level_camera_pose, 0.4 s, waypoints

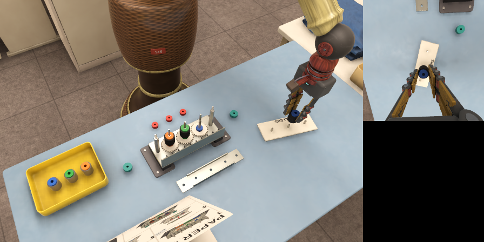R 354 726 530, 0 100 0, -51 0 86, 30. Base. Camera 817, 0 82 57, 100 0 0
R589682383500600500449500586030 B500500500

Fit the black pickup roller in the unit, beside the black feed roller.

R579661382500600500449500586022
